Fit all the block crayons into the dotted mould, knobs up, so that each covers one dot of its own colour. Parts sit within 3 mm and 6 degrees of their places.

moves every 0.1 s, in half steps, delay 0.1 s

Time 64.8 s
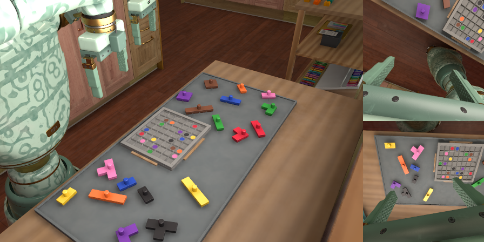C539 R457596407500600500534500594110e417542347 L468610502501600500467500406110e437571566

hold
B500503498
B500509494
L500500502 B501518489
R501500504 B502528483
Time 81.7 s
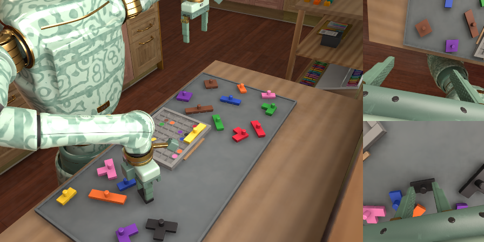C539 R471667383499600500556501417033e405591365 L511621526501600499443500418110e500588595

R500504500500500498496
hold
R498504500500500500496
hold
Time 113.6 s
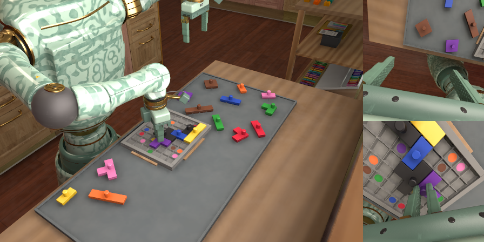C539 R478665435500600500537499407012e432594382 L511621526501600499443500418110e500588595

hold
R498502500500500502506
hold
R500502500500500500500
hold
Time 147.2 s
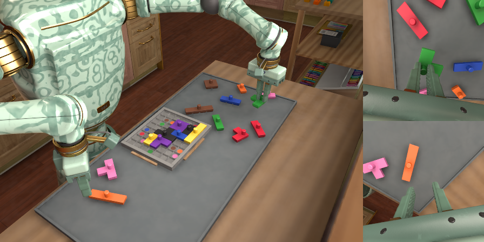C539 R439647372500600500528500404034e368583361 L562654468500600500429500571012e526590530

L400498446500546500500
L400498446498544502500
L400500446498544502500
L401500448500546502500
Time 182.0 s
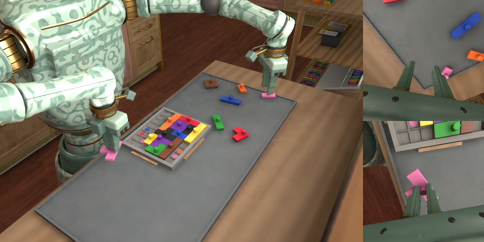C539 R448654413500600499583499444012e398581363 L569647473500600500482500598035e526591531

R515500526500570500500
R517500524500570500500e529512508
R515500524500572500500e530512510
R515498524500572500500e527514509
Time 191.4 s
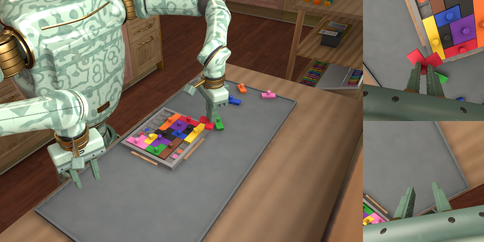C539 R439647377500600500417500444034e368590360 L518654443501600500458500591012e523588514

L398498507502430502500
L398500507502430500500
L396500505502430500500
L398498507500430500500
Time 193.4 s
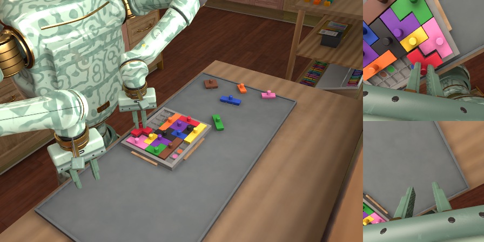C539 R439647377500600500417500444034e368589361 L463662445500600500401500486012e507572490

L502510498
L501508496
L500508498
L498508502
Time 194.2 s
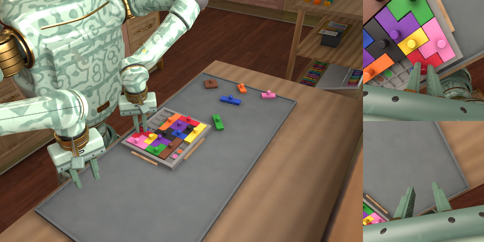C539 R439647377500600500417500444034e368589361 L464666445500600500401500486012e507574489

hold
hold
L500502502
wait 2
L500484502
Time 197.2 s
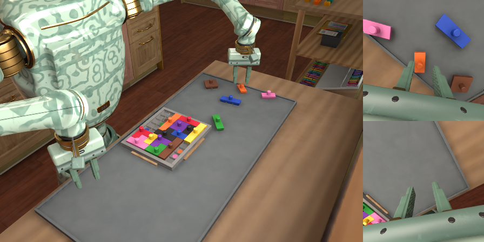C539 R439647377500600500417500444034e368590361 L554661509500600499400500502034e519585569

hold
hold
hold
L502508500500502500496e505496489
L504518501
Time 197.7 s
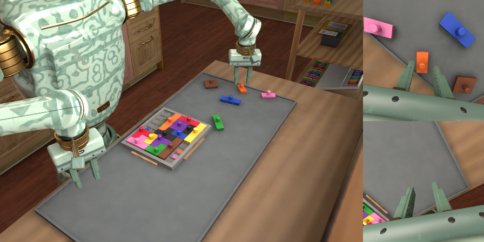C539 R439647377500600500417500444034e368589361 L555662509500600500400500502034e519586569

L502524502500500500496
L500526500500500500496
L500518500500500500496
L500510500500500500496
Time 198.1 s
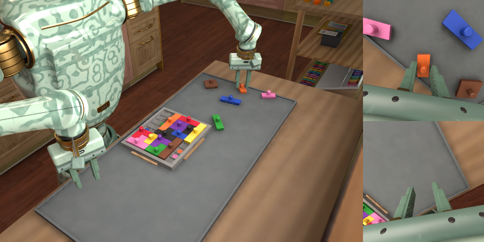C539 R439647377500600500417500444034e368589361 L555667510500600500400500503026e520586567

L498504500500498500496
L498504502500500500497
L498504502500500500496
hold
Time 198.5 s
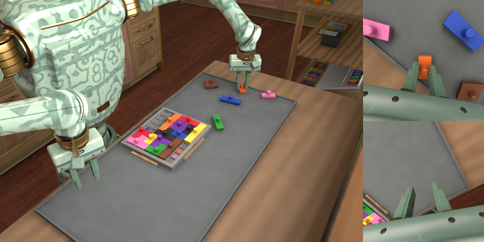C539 R439647377500600500417500444034e368589361 L555668509500600500400500503020e520587567

L498506502500500502496
hold
L498506502500500500497
hold
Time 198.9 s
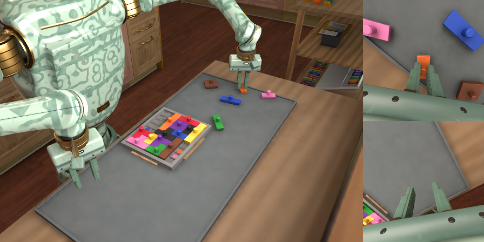C539 R439647377500600500417500444034e368589361 L555667509500600500400500503013e520587567

L498506502500500502497
L498504502500500502497
hold
L498506502500500500497
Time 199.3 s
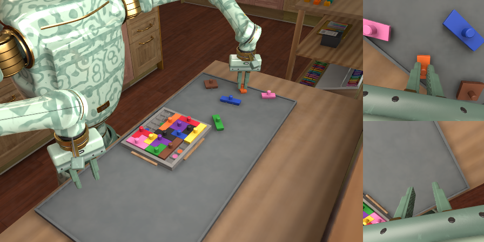C539 R439647377500600500417500444034e368589361 L555668509500600500400500503013e520587567

hold
hold
L498492502
L498478500
L497458494
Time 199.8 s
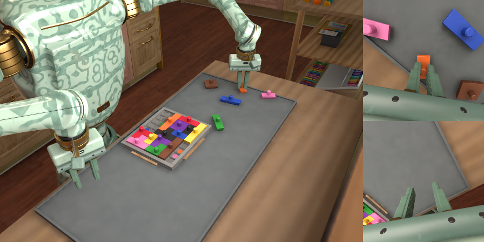C539 R439647377500600500417500444034e368590361 L555667510500600500400500503013e520587567

L488446485500504500500
L471442461500510500500
L456450439502516502500
L444468420502522502500e516470448
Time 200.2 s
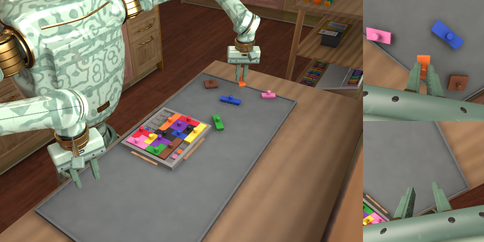C539 R439647377500600500417500444034e368589361 L551656504500600499400501508013e519583567

L436484411500524500500
L434496412500524500500
L434498412500524500500
L434500410498524500500
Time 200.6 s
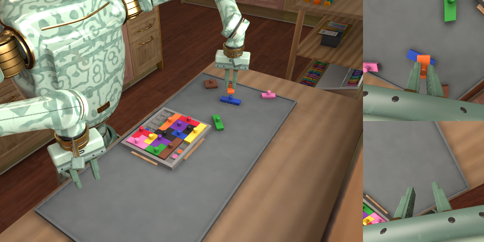C539 R439647377500600500417500444034e368590360 L539653486500600501403500524013e522578555

L434500410498524502500
L434500410498526502500
L436498411500526500500
L436498411500524500500e492490406
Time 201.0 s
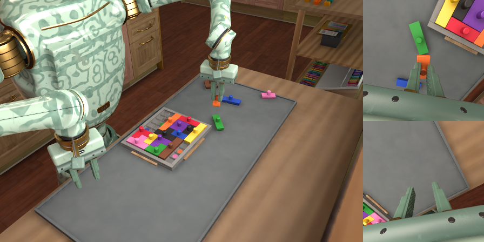C539 R439647377500600500417500444034e368590360 L525653467500600500409500541013e524577538

L436498409498524500500
L436500409498524500500
L434500412498524500500
L436502409498524500500
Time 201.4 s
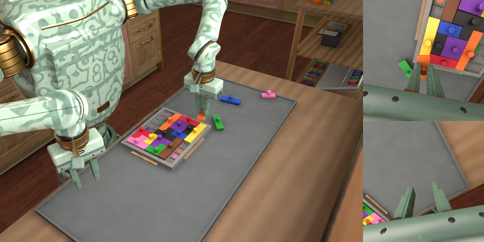C539 R439647377500600500417500444034e368590361 L512653448500600501418500557013e522576518

L436504411498524500500
L442510421500522500500
L451516434500518500500
L468516456498512500500
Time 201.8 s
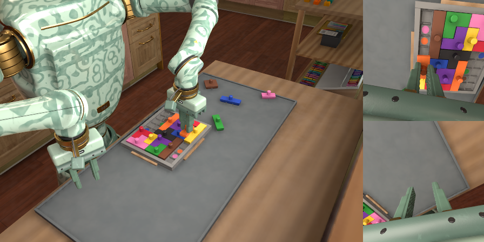C539 R439647377500600500417500444034e368590361 L499655430500600501428499569013e515579500

L485512476
L495506493498502500500
L500502498
hold
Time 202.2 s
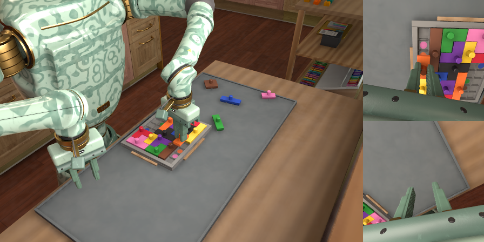C539 R439647377500600500417500444034e368590360 L496657425500600500431500572013e512583493

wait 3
L500500502
hold
hold
L500498502
hold
hold
L500508500
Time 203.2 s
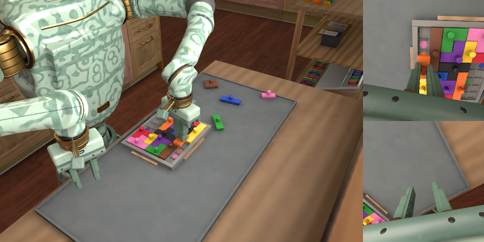C539 R439647377500600500417500444034e368590360 L496657426500600500431500572013e512583493

L502518500
L500526502
L500524502
L500520500
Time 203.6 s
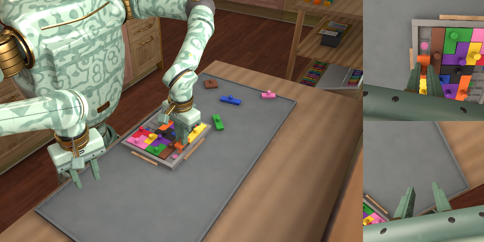C539 R439647377500600500417500444034e368590360 L497661426500600500431500572013e512585493

L500514500
L498508502e500500500
L497506504e500496500
L499508504
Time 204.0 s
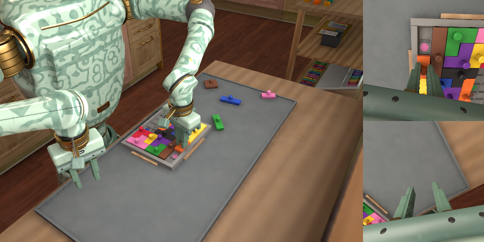C539 R439647377500600500417500444034e368590360 L497664426500600500431500572013e512587493

L500508502
L500506500
L500502500
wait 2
L500502500500500500506
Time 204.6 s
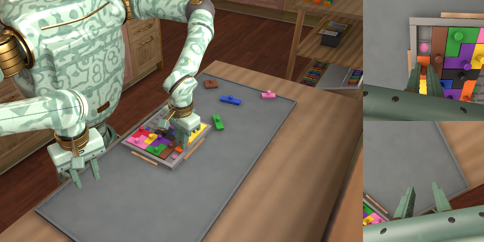C539 R439647377500600500417500444034e368590360 L497666426500600500431500572013e512587493

hold
hold
hold
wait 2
L500484500
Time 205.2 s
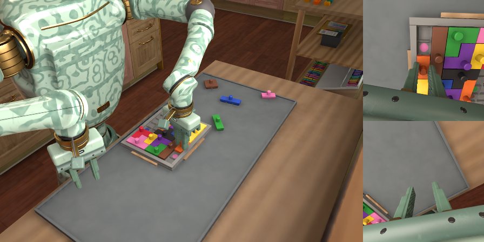C539 R439647377500600500417500444034e368590360 L497666426500600500431500572019e512587493

L502466502
L509452509
L519454520500502500515
L543470539
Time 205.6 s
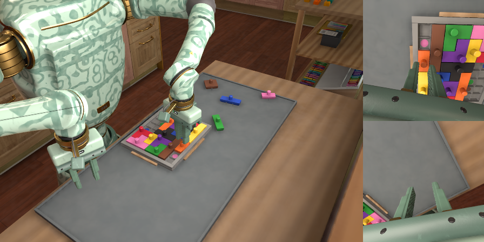C539 R439647377500600500417500444034e368590360 L498659427500600500431500572021e513584494

L566488560
L582498572
L586498574500502500500
L586500576e526498577
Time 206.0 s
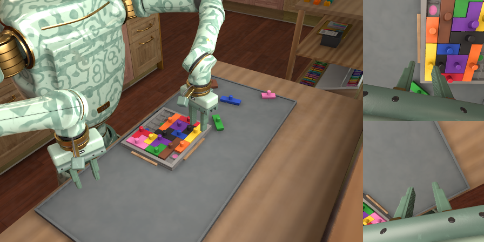C539 R439647377500600500417500444034e368590360 L512656439500600500432500573034e519582507

L586500576e522500576
L584498576500502500500
L584500576
L586498574500502498500
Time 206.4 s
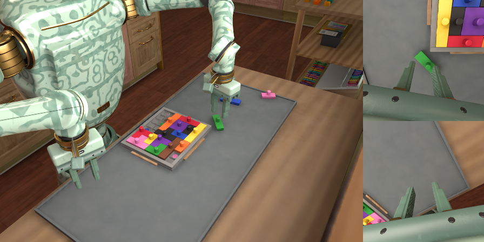C539 R439647377500600500417500444034e368590360 L530656455499600499433500574034e524583523

L586500574
L586500574502502500500
L586500574
L586498574500502500500e499506540
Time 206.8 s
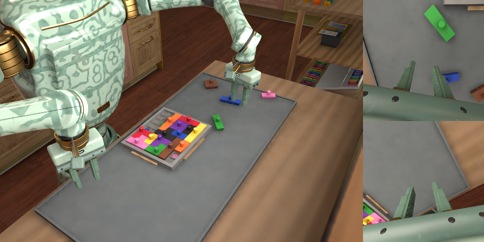C539 R439647377500600500417500444034e368590360 L548656471500600500434500575034e526586537

L586498576500502498500
L586502576500502498500
L584508574
L577516565
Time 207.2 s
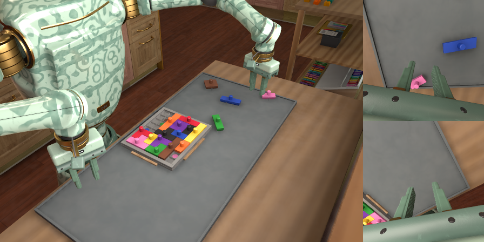C539 R439647377500600500417500444034e368590360 L566657486500600500435500576034e525588544

L565522554
L543524537500502498500
L523520519
hold
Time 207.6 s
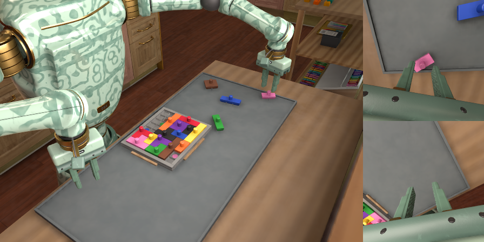C539 R439647377500600500417500444034e368590360 L578661497500600500435500576034e525593545

L500502500
hold
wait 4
L500498498
hold
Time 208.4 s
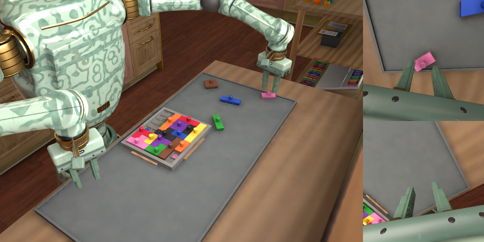C539 R439647377500600500417500444034e368590360 L578662497500600500435500576034e525593545

hold
hold
L498510500500500500496
L498520500
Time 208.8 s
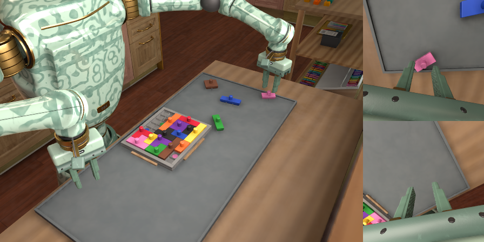C539 R439647377500600500417500444034e368590360 L578662497500600500435500576032e526593545

L498526500500500500496
L498524502
L498518500500500500496
L498510500e501498496
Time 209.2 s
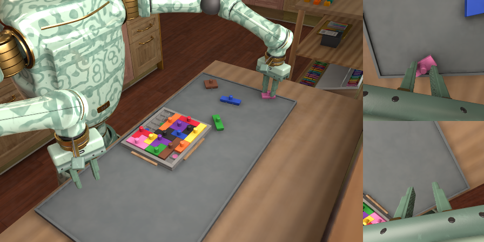C539 R439647377500600500417500444034e368590360 L578667497500600500435500576022e526596544

hold
hold
hold
L498504500500500500496
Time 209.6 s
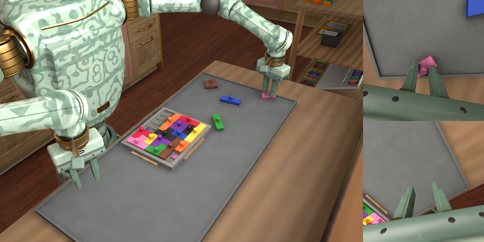C539 R439647377500600500417500444034e368590360 L578667497500600500435500576021e526595544

hold
L498504500500500502496
hold
L498504500500500502497
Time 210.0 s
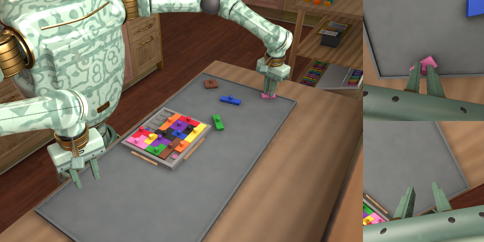C539 R439647377500600500417500444034e368590360 L578667496500600500435500576013e526595544

hold
L498504500500500500497
L498504502500500500497
L498504502500500502497
L498504502500500502497
L498504500500500500497
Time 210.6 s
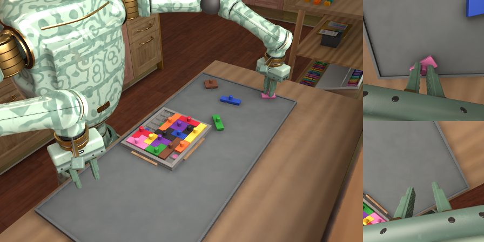C539 R439647377500600500417500444034e368590360 L578667496500600500435500576013e526595544

hold
hold
L498492502
L498478500
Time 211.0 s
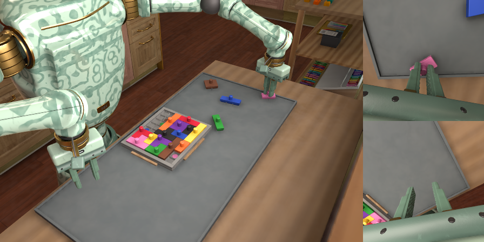C539 R439647377500600500417500444034e368590360 L578667496501600500435501576013e526595544

L496458497500498502497
L486446488500496500500
L464444468500488500500
L439452447500480500500
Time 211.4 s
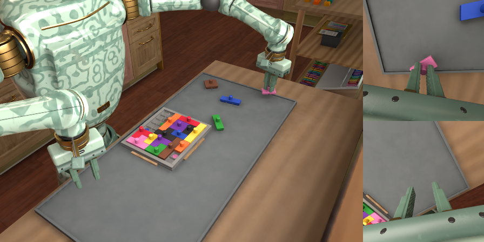C539 R439647377500600500417500444034e368590360 L577660495500600500434500575012e526592545

L421470431500476502500
L414486424500472502500e501472474
L412494423502470500500
L412496423502470500500
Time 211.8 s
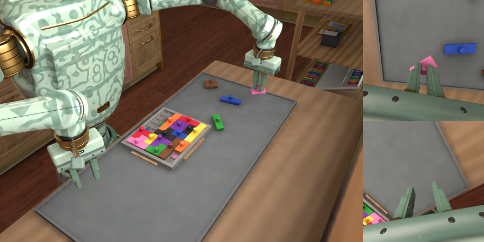C539 R439647377500600500417500444034e368590360 L562654482500600500423500564012e525586544

L412500423500472502500
L413500422500472502500
L413500422500472500500e494480436
L412498423500470500500e489476433
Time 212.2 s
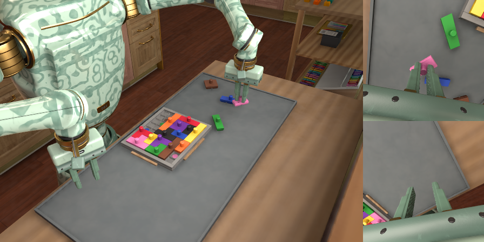C539 R439647377500600500417500444034e368590361 L544654466500600500411500546012e525582534

L412498425500470500500e485476429
L413498422498470500500
L413500422498472500500
L413500422500472502500
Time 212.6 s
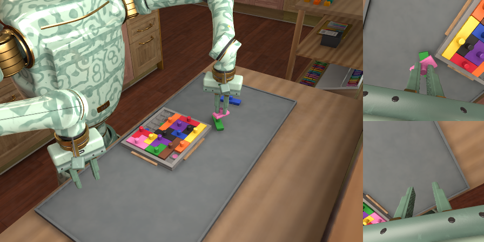C539 R439647377500600500417500444034e368589361 L526653449501600500404501526012e522577519

L413498422500472502500
L413498422500470500500
L414500424500470498500
L414504424500472500500e445494416
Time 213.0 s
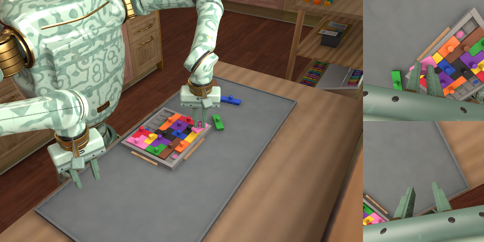C539 R439647377500600500417500444034e368589361 L508654433500600501400500506012e515576501

L423510431498476500500
L434516442498480500500
L457516463498486500500
L477512481500492500500
